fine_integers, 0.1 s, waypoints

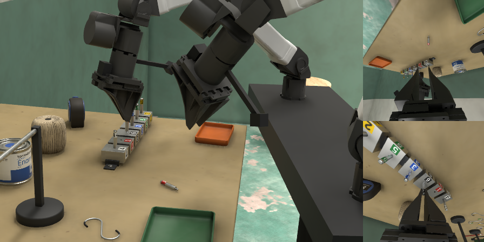R 497 -52 71, 22 12 -97, -51 86 -1, 7. L 355 178 139, 44 -44 -78, 71 70 0, 24. Camera 419 1121 461, -4 -95 -32, -100 2 4
49743,-5161,7104,-7623,27948,886,665,35543,17758,13926,9654,23044,-3362,2366

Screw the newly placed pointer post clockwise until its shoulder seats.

49706,-5201,7067,4864,28536,-34,0,35572,17728,13938,9692,22987,-3379,2366
